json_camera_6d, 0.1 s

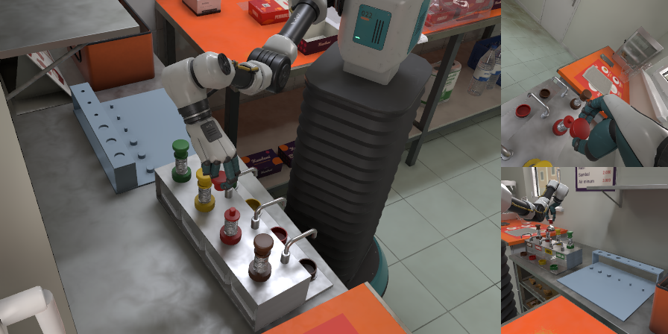R -66 20 1096, -5 75 66, 64 53 -56, 34, tips 17 22 124, 25 70 125, 7 70 125, -10 43 56, -22 42 51. Base. Camera 1834, 7 -74 -67
{"arm": {"position": [-0.066, 0.020, 1.096], "rotation": [0.767, -0.397, 0.504, 0.640, 0.530, -0.556], "gripper": 0.034, "thumb": [0.017, 0.022, 0.124], "index": [0.025, 0.070, 0.125], "middle": [0.007, 0.070, 0.125], "ring": [-0.010, 0.043, 0.056], "little": [-0.022, 0.042, 0.051]}, "base": [0.000, 0.000, 0.000]}

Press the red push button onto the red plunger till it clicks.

{"arm": {"position": [-0.044, 0.052, 1.092], "rotation": [0.668, -0.463, 0.583, 0.741, 0.484, -0.465], "gripper": 0.019, "thumb": [0.020, 0.055, 0.113], "index": [0.022, 0.052, 0.120], "middle": [0.006, 0.054, 0.119], "ring": [-0.010, 0.042, 0.056], "little": [-0.021, 0.042, 0.051]}, "base": [0.000, 0.000, 0.000]}
